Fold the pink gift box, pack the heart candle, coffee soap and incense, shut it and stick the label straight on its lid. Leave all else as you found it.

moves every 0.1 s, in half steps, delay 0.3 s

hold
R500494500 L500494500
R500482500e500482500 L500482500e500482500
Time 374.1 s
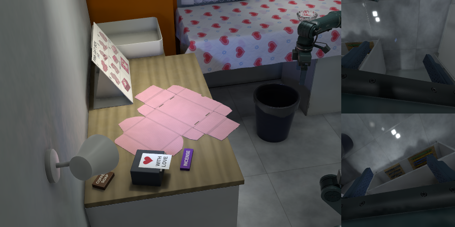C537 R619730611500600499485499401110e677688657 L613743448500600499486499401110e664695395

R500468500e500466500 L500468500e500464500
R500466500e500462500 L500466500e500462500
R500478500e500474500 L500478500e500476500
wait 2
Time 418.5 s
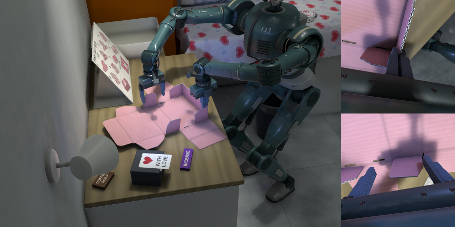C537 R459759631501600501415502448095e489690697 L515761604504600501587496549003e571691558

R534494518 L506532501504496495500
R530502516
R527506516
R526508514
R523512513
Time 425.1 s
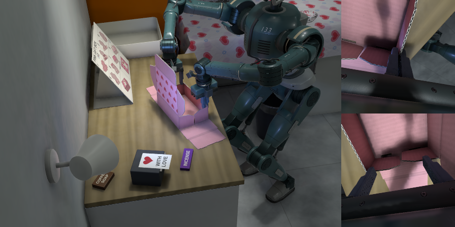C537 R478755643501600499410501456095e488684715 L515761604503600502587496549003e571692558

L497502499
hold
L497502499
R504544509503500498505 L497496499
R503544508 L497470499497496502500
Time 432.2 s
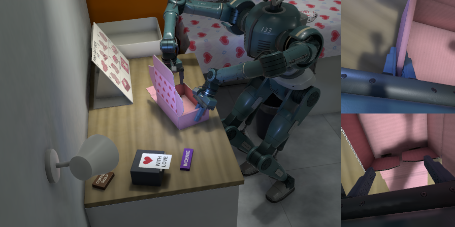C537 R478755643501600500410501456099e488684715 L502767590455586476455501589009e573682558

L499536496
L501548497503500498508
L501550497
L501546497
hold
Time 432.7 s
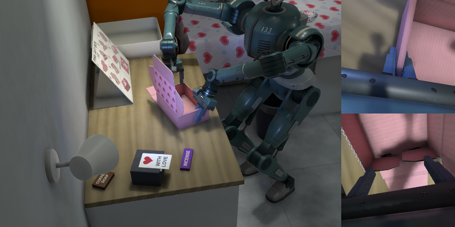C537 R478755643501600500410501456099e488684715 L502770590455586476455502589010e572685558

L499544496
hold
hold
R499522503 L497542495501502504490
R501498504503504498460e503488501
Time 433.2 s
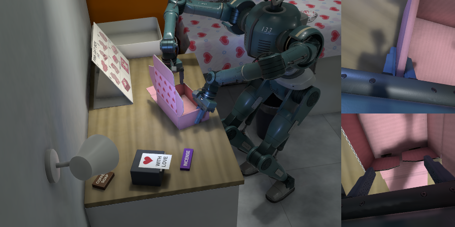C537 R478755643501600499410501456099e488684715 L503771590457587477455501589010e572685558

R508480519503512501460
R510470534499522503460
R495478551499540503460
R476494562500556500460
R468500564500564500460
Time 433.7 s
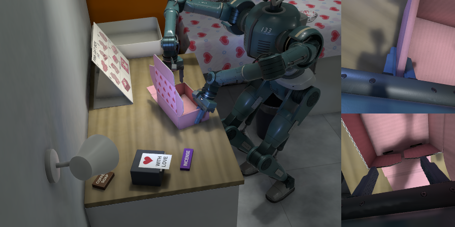C537 R480752646501600500408501461081e489681717 L503771590457587478456501590009e573685558

R467502563500566500460
R468508560500566500460e513500549
R464516555500566500460e511502538
R462524547500566500500e507508529
R463534542502566499500
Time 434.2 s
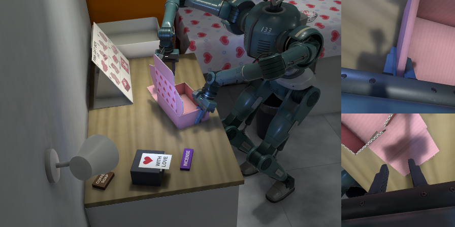C537 R473750665500600499402500521032e492680735 L503771590457588478456501590009e573685558

R462540537502566499500
R460540534500566500500
R462540533500564500500e499530517
R467538529500556500500
R479526519500534500500
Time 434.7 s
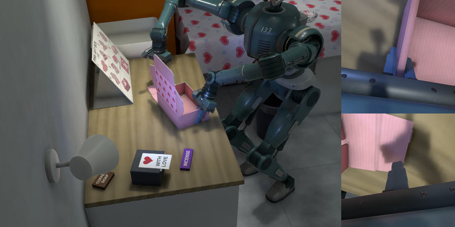C537 R463758676500600500433500574000e493684742 L503771590457588478456501590009e573685558

R491510504500512500500
hold
hold
hold
hold
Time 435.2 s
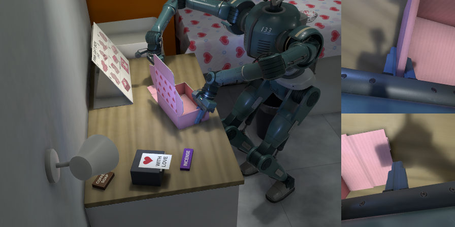C537 R459763681500600499456500590000e493687744 L503771590458588478456501590009e573685558

R496504498
R495504496
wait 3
R499524498
R502544499
R503552501
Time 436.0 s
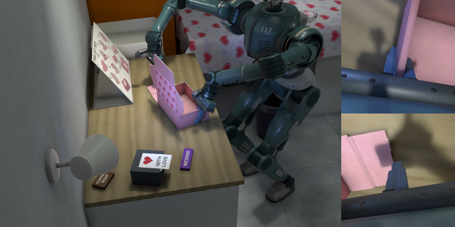C537 R459763681500600499455500590000e493687743 L503771590458588479456501590009e573685558

R503548501
R504532495
R504514488
R505506482
R506504484499502498500
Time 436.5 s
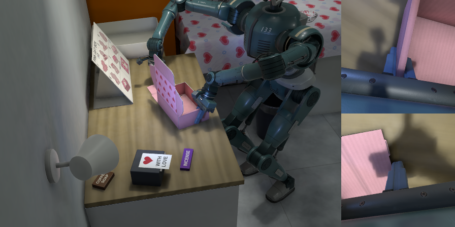C537 R460773681500600500456500590000e492691742 L503771590458588479456501590009e573685558

R505498482484500491500
R507488481470500484500
R508476480454500478500
R510470479443498473500
R513470472440498470500
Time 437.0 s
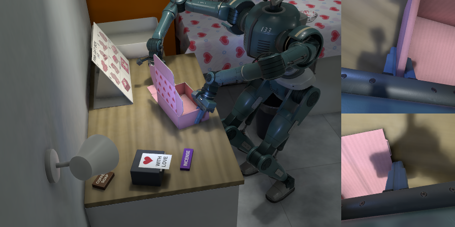C537 R460772680504599491457510590000e493693745 L503771590458588479456501590009e573685558

R514478464446498473514
R519492456461498481500
R519502456478500488524
R515498461488500493500
R514492467493498497518e495494489
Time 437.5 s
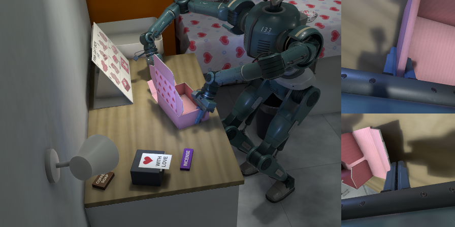C537 R463765673525582448464557573012e497700755 L503771590458588479456501590009e573685558

R516476463493498500500
R511466469492500503516
R508464466490500507500
R511468459489498509515
R515478454489498509500
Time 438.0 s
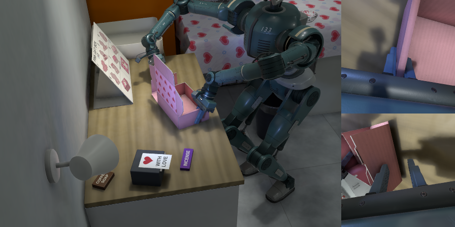C537 R467760665526577441465564568047e497699754 L503771590459589479456501590009e573685558

R516486448491500511504
R517496446492500510500
R518502445493500512500
R520508443493500512500
R522508442496500512500
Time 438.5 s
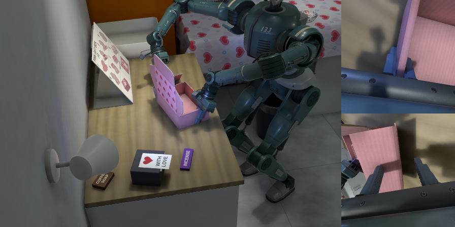C537 R472754653519573435458566562064e496698753 L503771590459589479456501590009e573685558

R520508443500500514500e484478465
R520508446507502517500
R514514464524508525500
R511522483538516532496e487426430
R510532493546520537500e486448421
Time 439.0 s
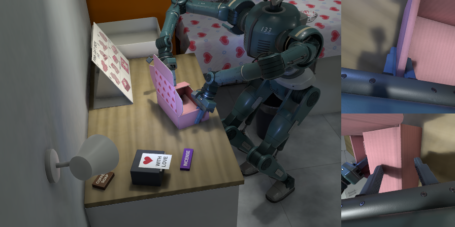C537 R478755639508574433450561562064e492694744 L503771590459589479456501590009e572685558

R509538496544520538490e485474412
R504542499538520535500
R507546500529516529489
R503544505518512519500
R503536505508506512490
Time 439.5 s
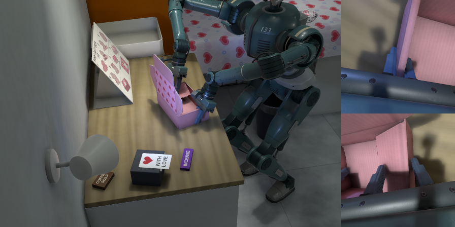C537 R479761638468589467451514586053e489681723 L503771590459589479457502590009e572685558

R494524516503502505490e496522508
R490510521500498500490e495528537
R487504520501500497490
R490502514502500499490
R489504509504502499490
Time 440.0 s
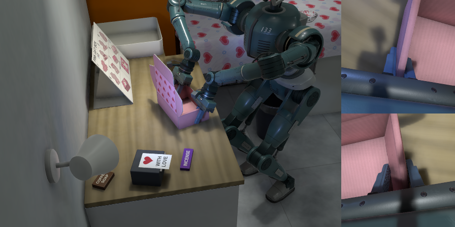C537 R478766642454586477456500590027e488685719 L503771590459589479457501590009e572685558

R491506508504502499490
R492506506503500501492
R495506503503500501494
R496506501 L497540492
R496514501
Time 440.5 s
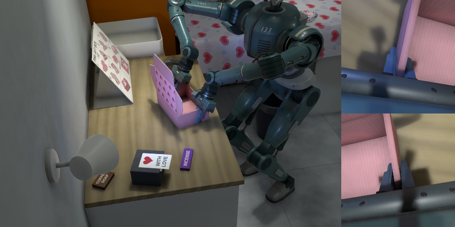C537 R477766643455586477456501590011e488685721 L503771591459589479457502590009e572685558

R498524501
R498536501
R499550503
R499558503
R501560504502494496508
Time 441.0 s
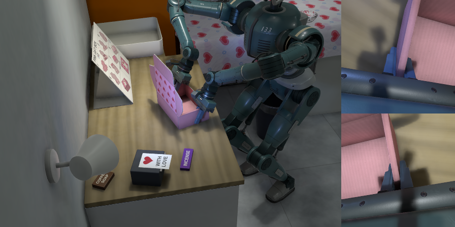C537 R477766644453586478458500591010e488686720 L503771590459589479456502590009e572685558

R499550503
hold
hold
hold
hold
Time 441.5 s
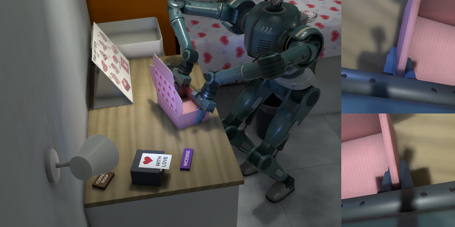C537 R478770644456588479458500591010e487688719 L503771590459589479456502590009e572685558

hold
R494520499499498503490 L497520495501500504500
R493504497498500501500e501498497 L495504496500500500500e501496502
R480500487 L481500489
R465500480 L466500482
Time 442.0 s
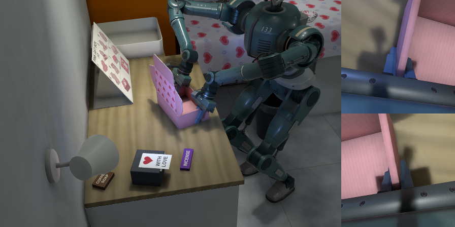C537 R478770644458588480458500591010e487688719 L503771591459589479456502590009e572685558

R476500485 L475500488
R491500494
hold
hold
R499502498500500500500
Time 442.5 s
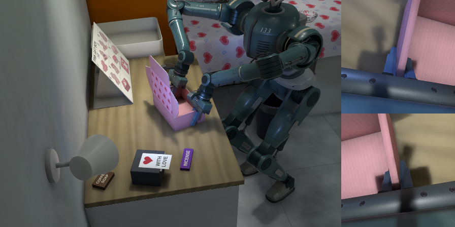C537 R473770641457588480458500591009e487687718 L498771588459588478456502590009e571685559

B500502498
B500506493
B500510488
B501513483
B501517479
B501521474
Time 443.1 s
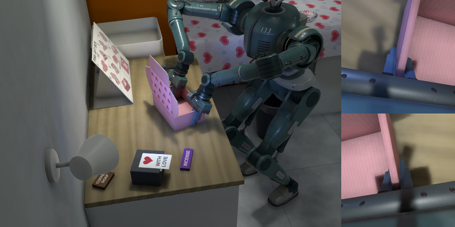C537 R473770641457588480459500591009e489687718 L498771588459589478457502590009e570685558

B502524470
B502526466
B502529463
B502532460
B503534457
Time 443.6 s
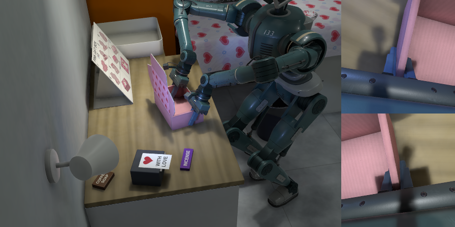C537 R476770644455588484467500595009e500687719 L495771588457588482466502594009e564685551

B503536455
B503537454
B503538452
B503538452
B503538452
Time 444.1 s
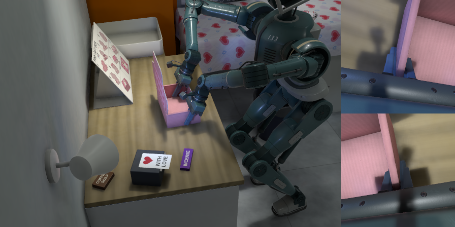C537 R480770648453588492483500599009e516687718 L490771590455589489481502598009e552685542

B503538452
B503537452
B503536454
B503535456
B502533459
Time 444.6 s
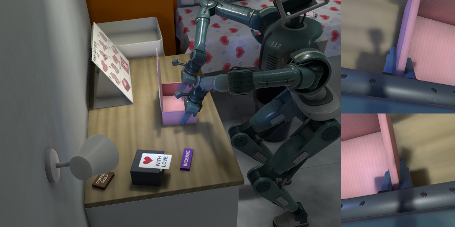C537 R486770652453588500501500600009e534687714 L486771593454589498500502600009e537685535

B502530462
B502528465
B502525468
B501522472
B501519477
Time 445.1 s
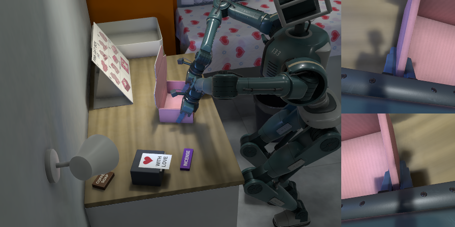C537 R492770654453588508517500599009e548687708 L482771596454589505515502599009e524685530

B501515481
B501511486
B500507490
B500504495
hold
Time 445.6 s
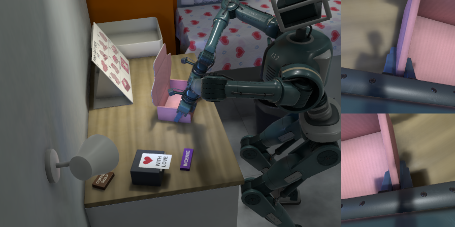C537 R495770655454588512526500597009e556687704 L480771598455589509524502597009e517685529

hold
R498502501500500500521 L500500500500500500521
R496502501
hold
R498500501499500498500 L502500499
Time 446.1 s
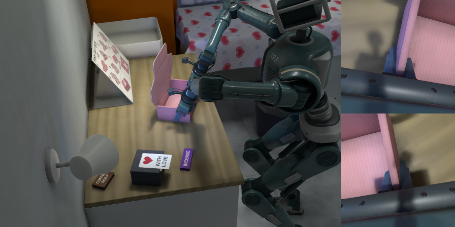C537 R495770655454588513527500596009e557687704 L480771598455589510526502597009e516685529

R509476499498500494500 L509478496499500496500
R522442497498500489500 L519448492499500491500
R536408493497500485500 L531418489498500489500
R543396493498494482500 L538406485497504485529
R544410512497472485500 L532422465494520484500
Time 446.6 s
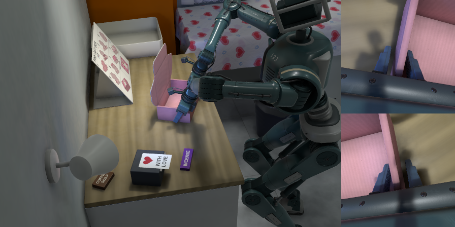C537 R496766655457590511527501596030e559684705 L481767598457590510526502597030e517682527

R542434537495450489500 L522446442493538486500e530478425
R537454552494438492500 L512474427491552487500e530498415
R535466556494432494500 L505494417491558489500e528518416
R533470557494430494500 L502506412489560491500e530522422
R536470558495432496500 L502506412488562493500
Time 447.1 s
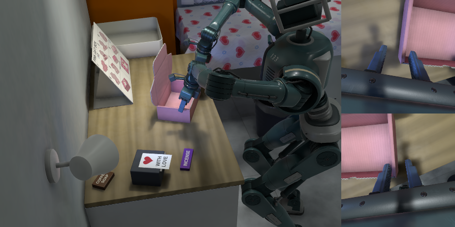C537 R508744659467595499501502600030e576678716 L489748588472595512544501590054e525674510

R537470559495432496500 L500504413487562494500
R537470559495430496500 L501504411485562496500
R535472556495434496500 L499504412486562497500
R532476551495442496500 L499506412486560497500
R520486530498464497500 L501506411485560496500
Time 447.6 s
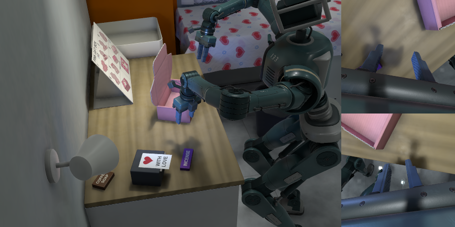C537 R517735674479595475441508581030e595686725 L491749564488598513585503552059e533680492

R507496510 L499504412485560496500e528508470
L499504419486556497500
L498502432489548498500
L500502460493528497500
hold
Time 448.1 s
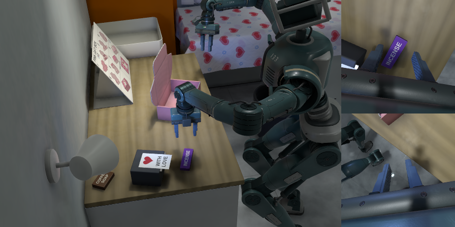C537 R523731683491594467418512556030e597688726 L492750541498600504600502498059e542684481

hold
hold
hold
hold
R500498500 L502500499
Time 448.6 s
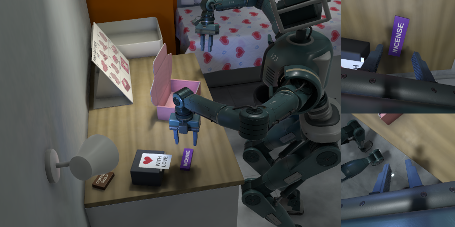C537 R523731683491594467418512556030e597688726 L492751533500600500598500481059e543685480

R503496501 L502498499
hold
hold
hold
L501522502
L501544502
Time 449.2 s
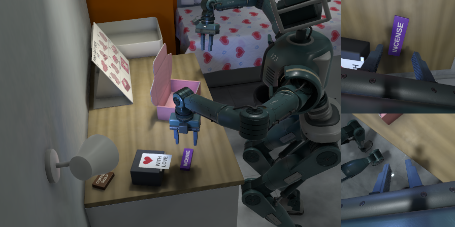C537 R523730683491594467418512556030e598688726 L492750533500600500598500481059e544685480

L501558502
L500562500
L500556500
L500548500e492508506
L500544500
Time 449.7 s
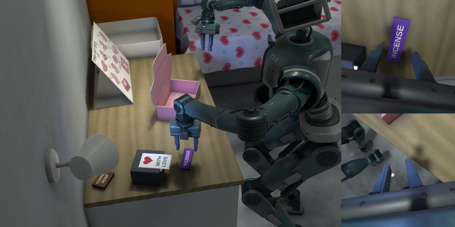C537 R523730683491594467418512556030e598688726 L492762534500600500598500481059e542689480

L500540500
L500526500
L500508500
hold
L500498500500500500476
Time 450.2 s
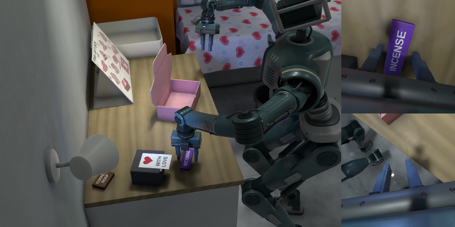C537 R523730683491594467418512556030e598688726 L492773533500600500598500481059e539692482

hold
hold
hold
hold
hold
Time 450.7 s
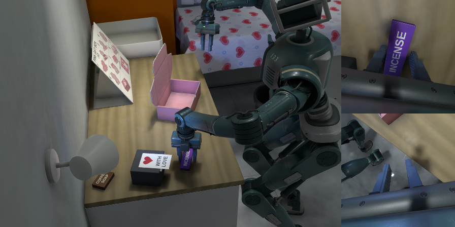C537 R523730683491594467418512556030e598688726 L492773534500600500598500481038e539692482

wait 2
L500470500500500500497
L500438500
L500408500
L500396507500498500500e514466496
L502414539500490500500e492460517
L506444578499478498500e465460545
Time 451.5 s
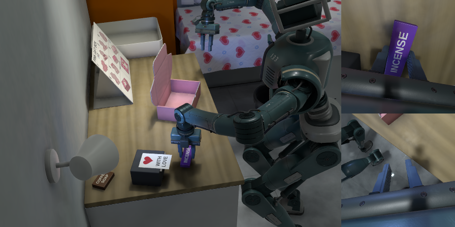C537 R523730683491594467418512556030e598688726 L492764534500600500598500481037e542689480

L506478604499472498500e448468566
Re502494499 L505498616499468498500e442474579
R500500500 L508508620501466497500e442482586
L507510615502468499500e450482588
L508508598502472499500e463486578
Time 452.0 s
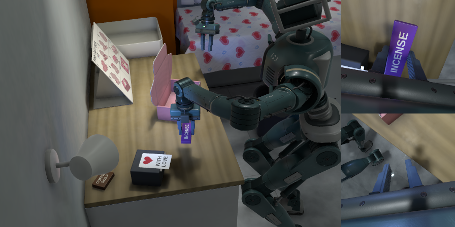C537 R523731683491594467418512556030e598688726 L493747548500600500600500495037e536681488

L505506573500478500500e473494561
L503502541500488500500
hold
L500500500
hold
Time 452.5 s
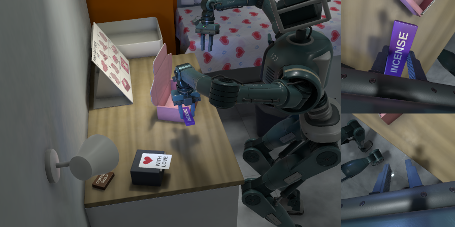C537 R523731683491594467418512556030e598687726 L494749577500600499597500523037e523676511

hold
hold
hold
L499500498
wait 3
B500501496
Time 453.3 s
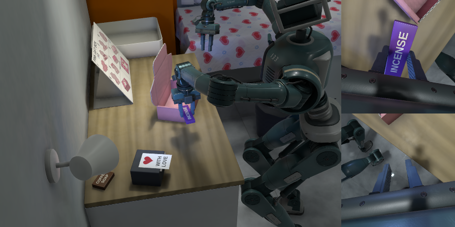C537 R523731683491594467418512556030e598687726 L493749577500600500597500524037e523677511

B500501486
B499502471
B498504457
B498505445
B498505436
B498506430
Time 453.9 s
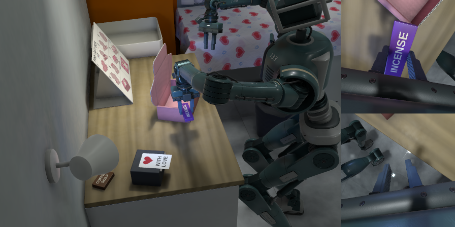C537 R531731689489594468423512562030e608687726 L493750586500600500599500516037e517677518

B498506428
B498506429
B498506434
B498505442
B498504452
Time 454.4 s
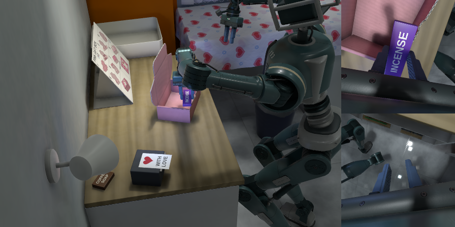C537 R559730704481594472441512580030e643687720 L495750614500600500600500490037e501677542

B499503465
B499502480
hold
hold
hold
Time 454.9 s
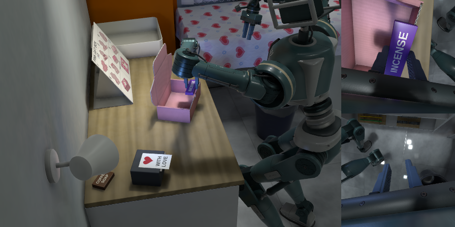C537 R577731709477594475455512588030e662687712 L501749630500600499597500475037e495677557

hold
hold
L482518509
L466540518
L474562512
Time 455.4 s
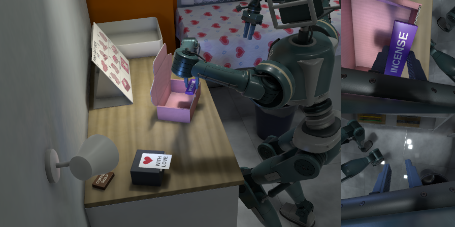C537 R577731709477594476455512588030e664687711 L501749630500600500597500474037e495677558

L492574506
L501572502
L500560500
L500542500
L502528499502500499508
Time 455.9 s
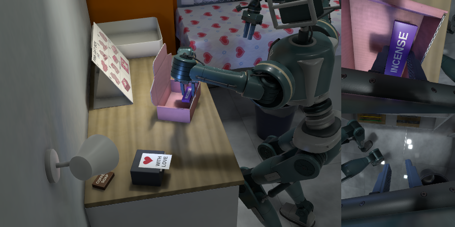C537 R577731709477594476455512588030e664687711 L496765633500600499597500474037e493685563

L500514500
hold
L500500500
hold
hold
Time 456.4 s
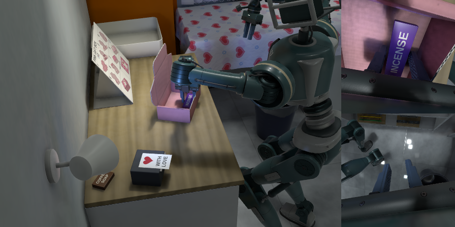C537 R577731709477594476455512588030e664687711 L496772633500600500597500474045e493689564

L500468500
L502434499e505464489
L501406497e509448484
L499396488498502501528
L492416452499508503500
L483452413499512503500
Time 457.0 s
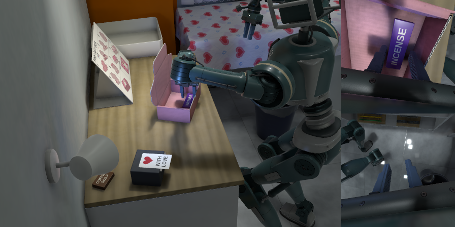C537 R577731709477594476455512588030e664687711 L496760632500600500597500474045e494682561

L474480388497514502500
L472494382495516503500
L471498380497516502500e516514386
L470500378497518502500
L462500381495520503500
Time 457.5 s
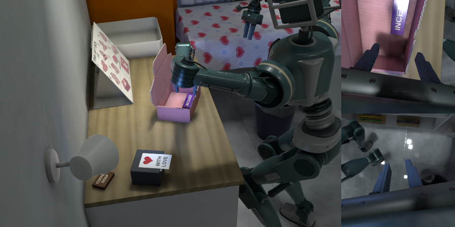C537 R577731709477594475455512588030e664687711 L492747610498600499593501464073e495679537

L451502386495522503500
L437502391494526506500
L425502398494528506500
L413504409493532507500
L401504417493536507500
